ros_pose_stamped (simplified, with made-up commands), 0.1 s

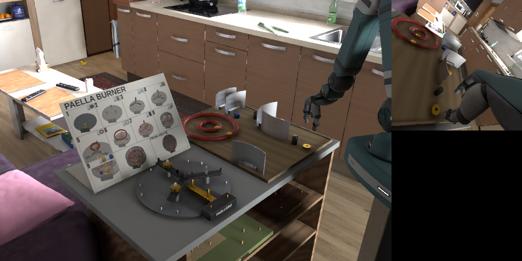R 67 -402 117, 0 0 -100, -2 -100 0, 27, tips 15 17 124, 15 76 126, 6 43 74. Base. Camera 778 742 751, -21 -86 -46, -97 23 1
pose: {position: {x: 0.0668, y: -0.4019, z: 0.1170}, orientation: {x: -1.000, y: 0.009, z: 0.001, w: 0.001}}
gripper: {position: 0.0275}
thumb: {thumb_x: 0.0151, thumb_y: 0.0172, thumb_z: 0.1244}
index: {index_x: 0.0151, index_y: 0.0759, index_z: 0.1256}
middle: {middle_x: 0.0063, middle_y: 0.0435, middle_z: 0.0740}
base: {forward: 0.0000, left: 0.0000, turn_left: 0.000}

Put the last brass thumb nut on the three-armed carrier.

pose: {position: {x: 0.0654, y: -0.4019, z: 0.1040}, orientation: {x: -1.000, y: 0.009, z: 0.001, w: 0.001}}
gripper: {position: 0.0271}
thumb: {thumb_x: 0.0153, thumb_y: 0.0172, thumb_z: 0.1244}
middle: {middle_x: 0.0063, middle_y: 0.0435, middle_z: 0.0738}
